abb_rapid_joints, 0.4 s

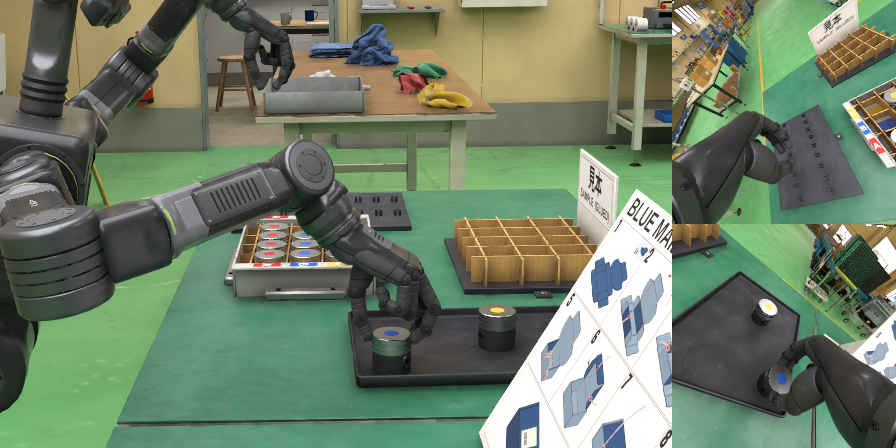R joints 120 83 -99 118 -114 72 -126, 498 -401 45, 3 0 -100, 96 -26 3, 41, tips 15 18 125, 23 74 126, 6 75 125, -10 41 64, -21 39 57. L joints 132 69 -71 109 92 -102 39, 441 334 258, 0 0 -100, -100 1 0, 13, tips 15 -32 124, 23 -61 125, 6 -61 125, -10 -40 65, -21 -39 60. Torso joints 149. Base. Camera 233 -1532 486, 17 95 -26, 98 -18 -2
T_ROB_R: MoveAbsJ [120.3,82.7,-98.8,118.1,-114.1,72.4,-126.1], vmax, fine, tool0;
T_ROB_R: g_MoveTo 41.3;
T_ROB_R: Set_thumb [15.2,18.2,124.5];
T_ROB_R: Set_index [23.5,73.9,125.6];
T_ROB_R: Set_middle [6.4,75.2,125.1];
T_ROB_R: Set_ring [-9.9,40.6,64.0];
T_ROB_R: Set_little [-21.0,38.9,57.2];
T_ROB_L: MoveAbsJ [132.1,69.4,-70.7,109.3,92.1,-102.2,39.3], vmax, fine, tool0;
T_ROB_L: g_MoveTo 13.4;
T_ROB_L: Set_thumb [14.7,-32.4,124.4];
T_ROB_L: Set_index [23.3,-60.5,125.1];
T_ROB_L: Set_middle [6.2,-61.1,125.3];
T_ROB_L: Set_ring [-9.6,-40.2,65.5];
T_ROB_L: Set_little [-21.2,-39.0,59.8];
Set_torso [148.5];
Set_base [0.0,0.0,0.0];

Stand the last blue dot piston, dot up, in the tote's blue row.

T_ROB_R: MoveAbsJ [122.4,82.0,-96.3,117.2,-111.2,75.8,-127.9], vmax, fine, tool0;
T_ROB_R: g_MoveTo 25.7;
T_ROB_R: Set_thumb [16.2,33.2,121.5];
T_ROB_R: Set_index [22.5,63.9,123.6];
T_ROB_R: Set_middle [6.4,68.2,123.1];
T_ROB_R: Set_ring [-9.8,40.6,59.4];
T_ROB_R: Set_little [-20.0,39.9,54.2];
T_ROB_L: Set_thumb [14.8,-33.1,124.4];
T_ROB_L: Set_index [23.2,-60.5,125.0];
T_ROB_L: Set_middle [6.2,-61.2,125.4];
T_ROB_L: Set_ring [-9.6,-40.3,66.4];
T_ROB_L: Set_little [-20.8,-38.7,59.2];
